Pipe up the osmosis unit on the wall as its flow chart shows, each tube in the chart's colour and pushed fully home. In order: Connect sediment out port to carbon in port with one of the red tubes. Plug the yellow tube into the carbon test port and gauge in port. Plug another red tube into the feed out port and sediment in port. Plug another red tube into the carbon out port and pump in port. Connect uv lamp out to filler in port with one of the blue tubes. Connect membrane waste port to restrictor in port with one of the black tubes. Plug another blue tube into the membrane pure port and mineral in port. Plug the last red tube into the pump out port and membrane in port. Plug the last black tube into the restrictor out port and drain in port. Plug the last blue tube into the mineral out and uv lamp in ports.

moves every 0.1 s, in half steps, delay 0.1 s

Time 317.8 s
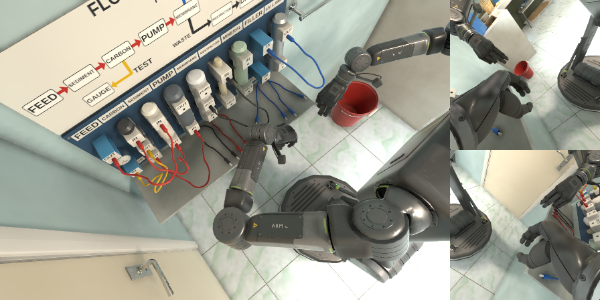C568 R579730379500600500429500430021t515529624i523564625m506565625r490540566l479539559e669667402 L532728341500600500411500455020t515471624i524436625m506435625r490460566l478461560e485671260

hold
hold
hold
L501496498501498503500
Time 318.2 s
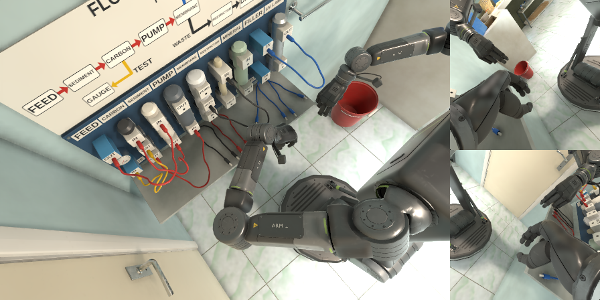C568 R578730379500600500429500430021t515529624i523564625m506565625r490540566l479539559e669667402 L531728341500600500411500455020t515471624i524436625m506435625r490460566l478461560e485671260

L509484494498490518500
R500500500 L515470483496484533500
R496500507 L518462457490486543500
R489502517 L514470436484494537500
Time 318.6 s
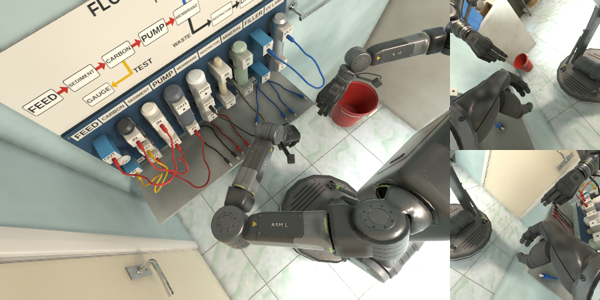C568 R578730379500600500429500430021t515529624i523564625m506565625r490540566l479539559e669667402 L532725339487599498415488449020t515471624i524436625m506435625r490460566l478461560e484669261

R475504536 L505498451486508508500
R460506557 L495524490494518475500
R444506578 L487538536508514458500
R433506588 L485532561515506460500
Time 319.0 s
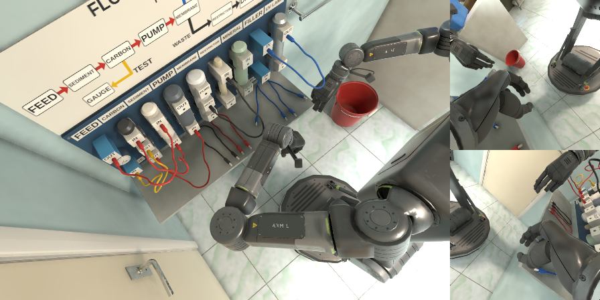C568 R572731389500600500429500430021t515529624i523564625m506565625r490540566l479539559e662669403 L533726334489599494411487455020t515471624i524436625m506435625r490460566l478461560e484668259

R432506590 L492518551513500475500
R435504585
R448502569
R461500551
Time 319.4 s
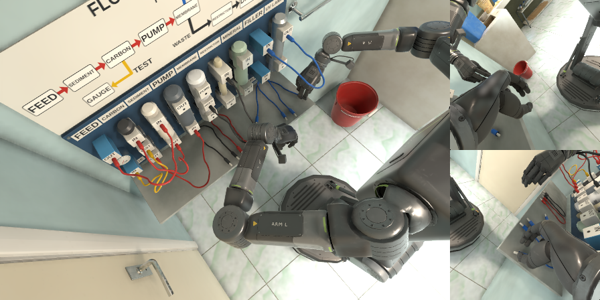C568 R560733404500600499429500430021t515529624i523564625m506565625r490540566l479539559e650671404 L532729341500600499411500455020t515471624i524436625m506435625r490460566l478461560e485671261

R479500529
R489498514
R498498503
hold
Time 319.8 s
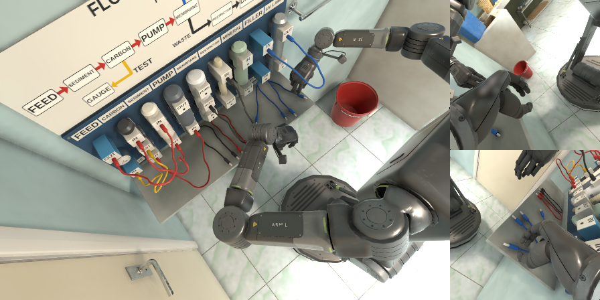C568 R556733410500600500429500430021t515529624i523564625m506565625r490540566l479539559e642671404 L532729341500600500411499455020t515471624i524436625m506435625r490460566l478461560e485671261

hold
hold
hold
L503498499
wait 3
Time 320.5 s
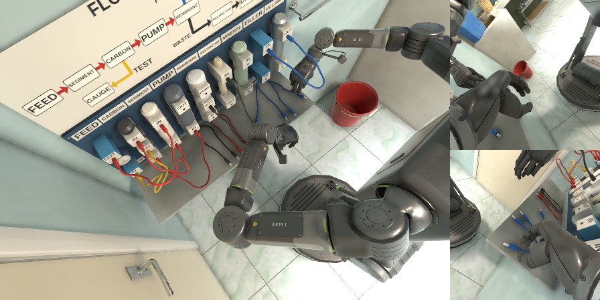C568 R556733409500600500429500430021t515529624i523564625m506565625r490540566l479539559e642671404 L532729341500600500411499455020t515471624i524436625m506435625r490460566l478461560e485671261

R503500495500496500500
R506506490500494500500
R507516485500490500500
R507526485500490500500
R505530489
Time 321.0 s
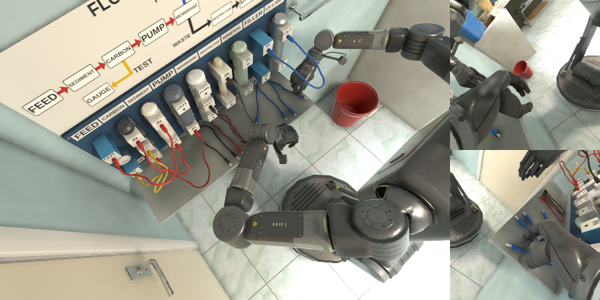C568 R557736408500600500433500426021t515529624i523564625m506565625r490540566l479539559e642672403 L532729341500600500411499455020t515471624i524436625m506435625r490460566l478461560e485671261

R504528493t500503500i500499500m500498500
R501516498t500505500i500497500m500495500
hold
Rt500504500i500497500m500495500
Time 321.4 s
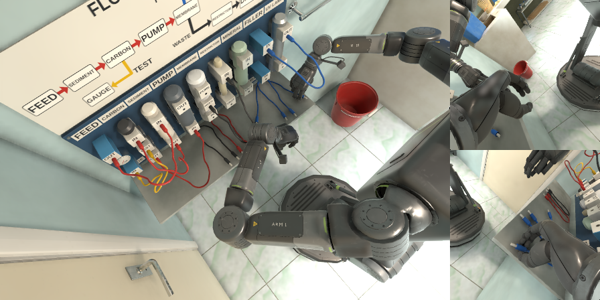C568 R557740407500600500433500425014t515533624i523562625m506561625r490540566l479539559e641674403 L532729341500600500411499455020t515471624i524436625m506435625r490460566l478461560e485671261

R501498498t500504500i500497500m500495500
Rt500499500i500497501m500500499
Ri500496501m500501500
Ri500495500
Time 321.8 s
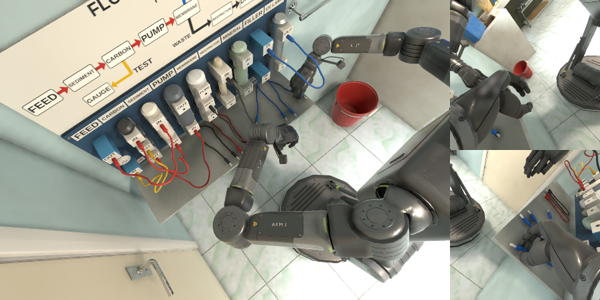C568 R557740407500600500433500425012t515532625i523559626m506560625r490540566l479539559e641674403 L532729341500600500411499455020t515471624i524436625m506435625r490460566l478461560e485671261

Ri500493500
Rt500504499i500498499m500498499
Rt501509498i499497498m500496498r500500499l500500499
Rt501513496i499496497m500495497r500500497l501500497
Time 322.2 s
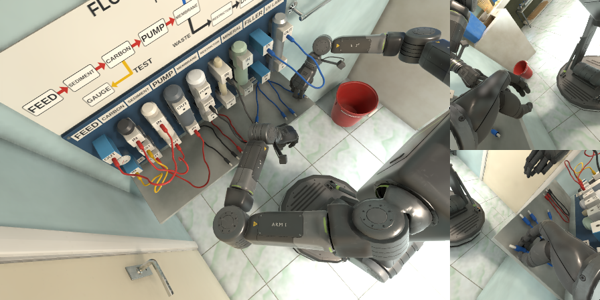C568 R557740407500600500433500425011t515532624i524556626m506560625r490540566l479539559e641674403 L532729341500600500411499455020t515471624i524436625m506435625r490460566l478461560e485671261

Ri499494497
R506492494t501507498i499495498m500497499r500500497l501501497
R512488489500502500500r500500497l501500498
R529486469500504500500l500500498 L500498500
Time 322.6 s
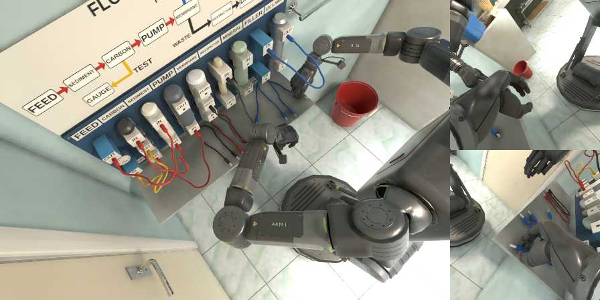C568 R558739406500600500433500425009t515534624i524556625m507559625r490540562l479540556e643674403 L532729341500600500411499455020t515471624i524436625m506435625r490460566l478461560e485671261

R550488451500508500500r500500497l500500498 L497500505501502498500
R565496434500512500500 L489502517501504498500
R572504430500514500500i499496499r500501497l500501498 L479504529500508500500
R563512438500512500500 L471504546501512503500
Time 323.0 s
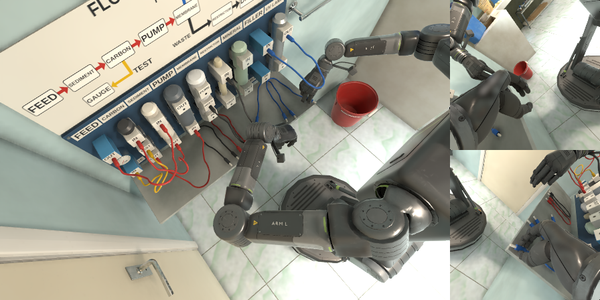C568 R568738396500600501428500430009t515534624i524557625m507559625r490540559l479540553e657673403 L530729344500600500410500457020t515471624i524436625m506435625r490460566l478461560e485671263

R547514451500508500500t501506498i499496499m499498499 L467508560501514503500
R525510471t500502500i500499500m500499500r500500501 L479510579500516500500
R511504486498502499500t500499500i500500499m500501500r500499501l500499501 L494510593500518500500
Rt500499500i500501499m501502500r500499501 L515508604500518500500
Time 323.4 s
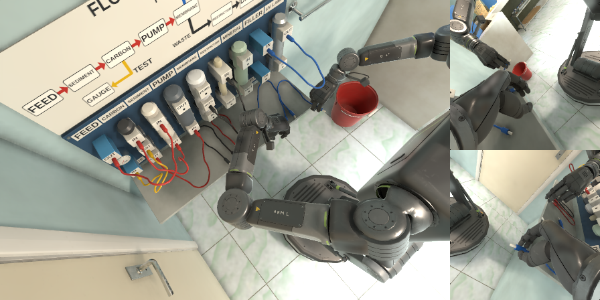C568 R575741389500600501426500433010t515533624i524557626m507560625r491540558l479540553e665672401 L526731358500600499406500467020t515471624i524436625m506435625r490460566l478461560e489673278

R500498500t500498500i500502500m500502500 L531506602502518501500
R499500502488500493500t500498500i500503500m500503500 L544504591502516501500
R497502505477500483500t500495500i500508500m500505500r500500503l500500502 L549502576502514501500
R491506511464500471500i500507500l500500504 L544500554502510501500
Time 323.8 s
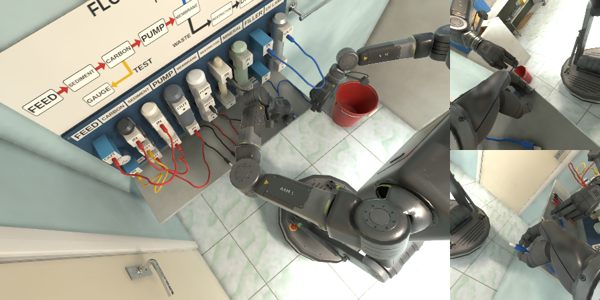C568 R575741389503600496425499433015t515531624i524559625m507562625r491540559l478540553e664673401 L532732374500600500403500476020t515471624i524436625m506435625r490460566l478461560e496674294

R486506510458500462500m500503500 L534500533501506498500
R486506508460500463500r500500502l501500504 L518498513
R488504504470500469500r500500502l500500502
R496502500483500482500r500500502 L501498498502500501500
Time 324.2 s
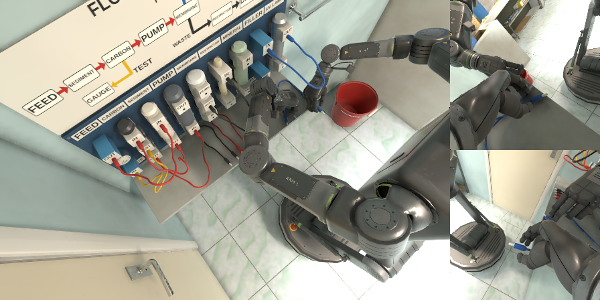C568 R573742391526591469425499434023t515528624i524566625m507566625r491540563l479539559e646676402 L537733381501600500402501480020t515471624i524436625m506435625r490460566l478461560e503673304

Rr500500502l500500501
R503498499
Rr499500502
Rr499501501
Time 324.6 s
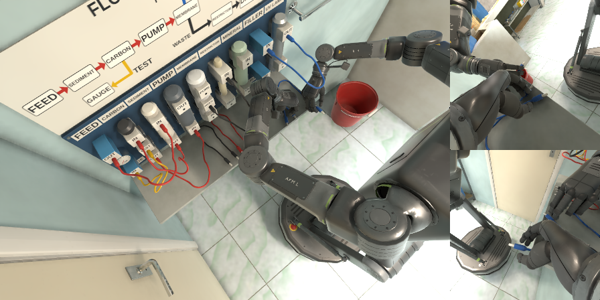C568 R574742391529589466425499434024t515527624i524566625m507566625r490540565l478539559e644677401 L538733381500600500402500480020t515471624i524436625m506435625r490460566l478461560e503673304

hold
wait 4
L498496496
hold
hold
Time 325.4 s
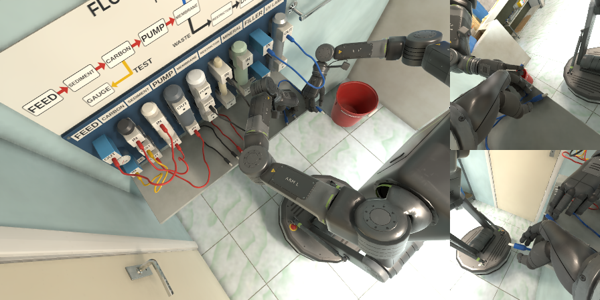C568 R574742391529589466425500434024t515527624i524566625m507566625r490540566l478539560e644677401 L537733381500600500402500480020t515471624i524436625m506435625r490460566l478461560e503673304

hold
R500498496503496499500 L501502491500504500500
R499498494503494499500t500502500i500498500m500498500 L501506487500506500500
R498498496502494501500t500504500i500496500m500496500 L503518483500508500500
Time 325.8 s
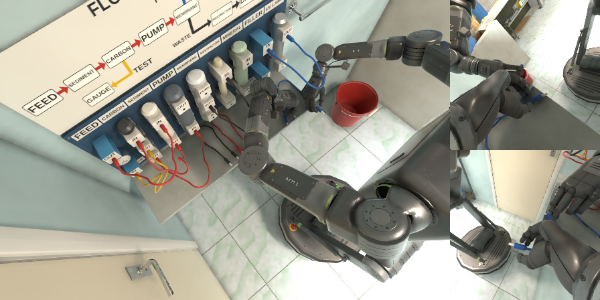C568 R574742391530590468427500432023t515528624i524565625m507566625r490540566l478539560e644676402 L537733380500600500402500482020t515471624i524436625m506435625r490460566l478461560e503674303

R499498497t500504500i500495500m500496500 L503526483500508500500
Rt500504500i500495500m500496500 L502532485
Rt500504500i500495500m500496500 L501528491t500498500i500502500m500503500
Rt500504500i500495500m500496500 L500518496t500496500i500504500m500505500
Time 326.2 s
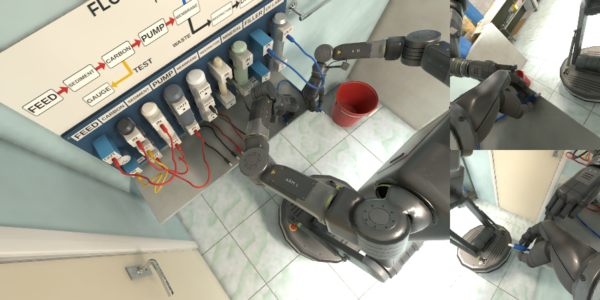C568 R573742391530590468427500431012t515533624i524559625m507561625r490540566l478539560e643677402 L538739377500600500401500485019t515470624i524436625m506436625r490460566l478461560e504676303

Rt500504500i500495500m500495500 Lt500496500m500505500
Rt500499500i499500500m500495500 Lt500496500i500504500m500505500
Rt500503499i499498499m499499499 Lt500496500i500504500m500505500
Rt501508497i499496498m499499498r500500499l501500499 Lt500501500i500504500m500500499
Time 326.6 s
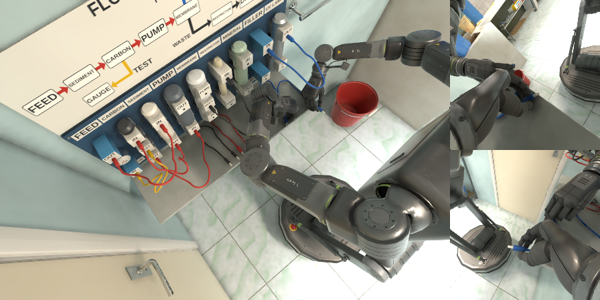C568 R574742391530590468427500431010t515532625i523557626m507557626r490540566l478539560e643677402 L538740378500600500401500486010t515467624i524441625m506441626r490460566l478461560e504677303

Rt501511497m499499498r500500497l501500497 Li500504500m500499499
Rt501509498m500498499 Lt500497499i499500500m500503499
Ri499495499m500497499r500500497 Lt501491498i499501499m500505499r500500499l501500498
Rm500496499r500500497l501500498 Lt501487496i499503498m500507498r500500497
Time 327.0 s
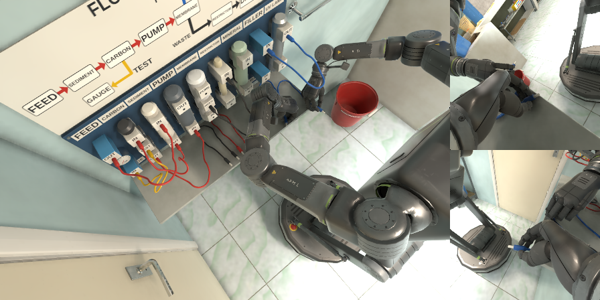C568 R574743391530590468427500431008t515535624i524557625m506559625r490540563l479540557e643677402 L538740378500600500401500485010t515467624i524442625m506441625r490460566l478461560e504677303

Rl501500498 Lt501487496i499504498l501500497
Ri499495498r500500497l500500498 L500494496500498500500t501489497r500500497
Rt501508497i499495498r500501497l500500498 L504490490500494500500m499507497r500500497l501500497
Rt501509497l500500498 L511486479500484500500i499505499
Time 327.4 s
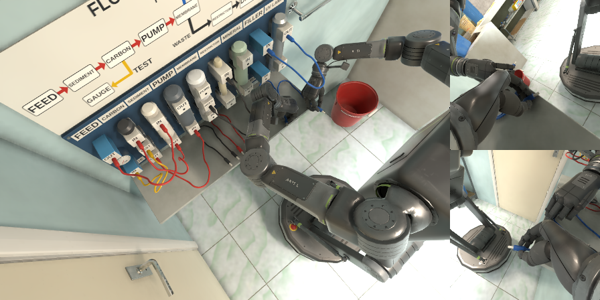C568 R574743391530590468427500431008t515535624i524557626m506558625r490540559l479540554e643677402 L538739377500600500401500484008t515465624i523442625m506442625r490460562l479461556e503676302

Rr500501498l500501498 L517488466501476503500r500500497l500500498
Rm500496498r500501498l500501498 L521496454499466502500l500500498
Ri499494498 L524506451500464500500r500499497l500500498
Rr500501499l500501499 L520512456501468498500
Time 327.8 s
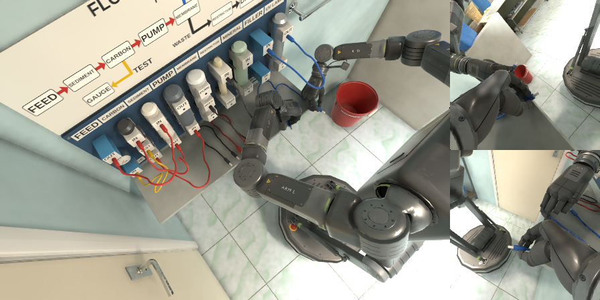C568 R574742391530590468427500431008t515535624i524557626m506558625r490541557l478541552e643677402 L541738371499600499405499468008t515465624i523442625m506442625r490460559l479461554e499677295

Rt501510497r500501499l500501499 L516512467501476498500t500492498i500503499m500505498l500499499
L509508482501486498500t500497499i500501499m500502499r500501501l500500501
Rr499501499 Lt500501500i500499500m500499500
Lt500501500i500498500m500499500
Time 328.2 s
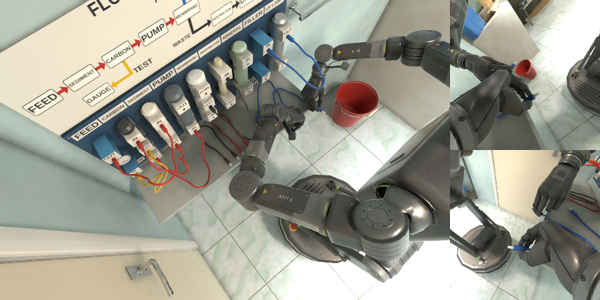C568 R573743391530590468427500431008t515535624i524557625m506558625r490542556l478542551e643677401 L544741366500600500411500455009t515466624i523442625m506442625r490460559l479461553e495679286

Lt500502500i500498500m500498500
Lt500502500i500497500m500498500
Lt500505500i500494500m500493500r500500502l500500501
Li500494500r500500503l500500503
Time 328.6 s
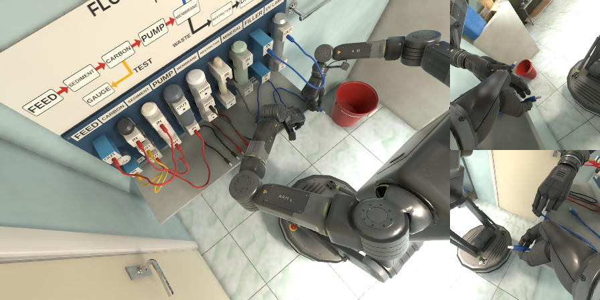C568 R573742391530590468427500431008t515535624i524557625m506558625r489543556l478542551e643677401 L544741366500600500411500455016t515469624i523438625m506438625r490460560l478461554e495679286

Lr500499503l500500503
Lt500502500r500499503l501500503
Lr500499503
Lr500500502l500500502
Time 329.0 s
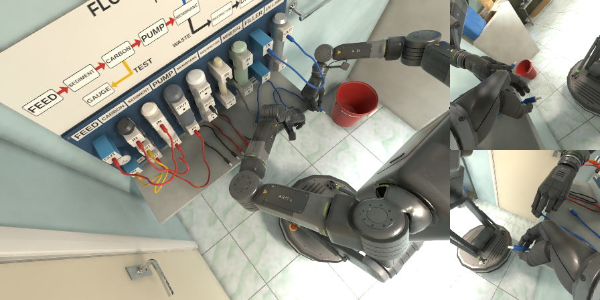C568 R573742391530590468427500431008t515535624i524557625m506558625r489543556l478542551e643677402 L544741366500600500411500455023t515472624i523434625m506434625r490459564l479461558e495679286

L499498497498500499500r500500502l500500502
L497500501488500493500
L497502505476500485500
L493506512462500478500
